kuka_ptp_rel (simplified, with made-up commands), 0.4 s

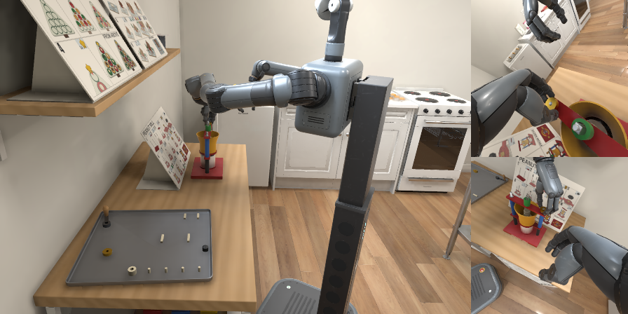R joints 24 72 -20 116 88 -73 13, 514 -255 273, -32 13 -94, 83 51 -21, 40, tips 17 18 124, 26 75 125, 6 75 124, -15 75 121. L joints 72 25 -63 67 95 -61 -38, 635 -74 229, 0 0 -100, -7 100 0, 25, tips 16 -25 123, 25 -67 125, 6 -66 124, -13 -42 56. Torso joints 841. Base. Camera -257 1271 739, 44 -81 -40, -87 -49 3

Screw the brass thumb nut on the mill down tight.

R: PTP_REL {A1 0.16, A2 -0.11, A3 -0.14, A4 -0.11, A5 -0.07, A6 -0.06, A7 0.02}
R: GRIP(39.9)
L: PTP_REL {A1 -3.46, A2 6.03, A3 -7.43, A4 17.94, A5 -36.10, A6 6.86, A7 62.52}
L: GRIP(27.7)
L: SET_middle({middle_x 0.0, middle_y -1.1, middle_z -0.1})
